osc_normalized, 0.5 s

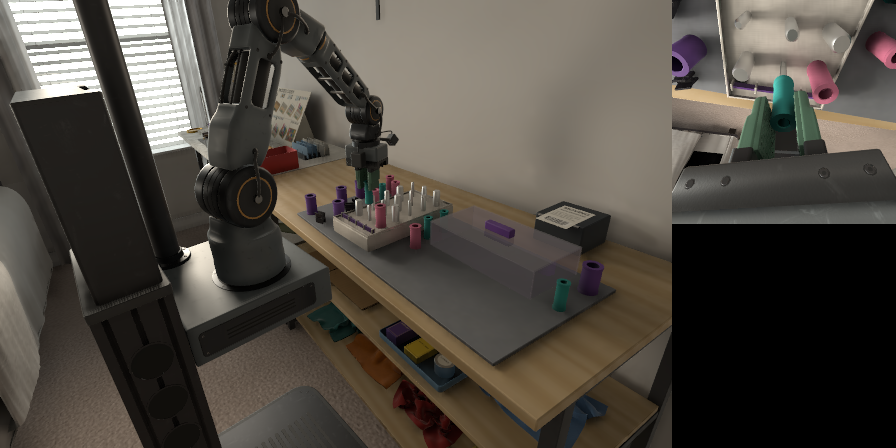R 442 84 155, 0 0 -100, 29 -96 0, 22. Base. Camera -175 -673 510, 50 75 -43, 81 -59 -8

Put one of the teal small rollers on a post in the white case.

[0.000, 0.001, -0.183, 0.000, 0.000, 0.000, 0.66, 0.000, 0.000, 0.000]
